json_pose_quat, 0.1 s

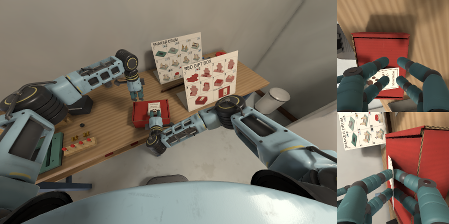R 479 36 113, 93 3 -37, -37 -1 -93, 0, tips 18 -6 130, 19 6 130, -19 6 130, -19 -6 130. L 559 123 172, 0 0 -100, 100 3 0, 12, tips 19 14 131, 19 -14 131, -19 -13 131, -19 14 131. Base. Head -5 56. Camera 125 -5 651, 55 -5 -83, -9 -100 0
{"right": {"position": [0.479, 0.036, 0.113], "rotation": [0.403, -0.594, 0.578, -0.389], "gripper": 0.000, "thumb": [0.018, -0.006, 0.130], "index": [0.019, 0.006, 0.130], "middle": [-0.019, 0.006, 0.130], "ring": [-0.019, -0.006, 0.130]}, "left": {"position": [0.559, 0.123, 0.172], "rotation": [0.002, -0.696, -0.718, 0.000], "gripper": 0.012, "thumb": [0.019, 0.014, 0.131], "index": [0.019, -0.014, 0.131], "middle": [-0.019, -0.013, 0.131], "ring": [-0.019, 0.014, 0.131]}, "base": [0.000, 0.000, 0.000], "head": [-0.087, 0.978]}

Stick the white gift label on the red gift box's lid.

{"right": {"thumb": [0.018, 0.001, 0.127], "index": [0.019, -0.005, 0.125], "middle": [-0.019, -0.005, 0.125], "ring": [-0.019, 0.006, 0.124]}, "left": {"position": [0.558, 0.111, 0.168], "rotation": [0.001, -0.697, -0.717, -0.001], "middle": [-0.019, -0.014, 0.131]}}
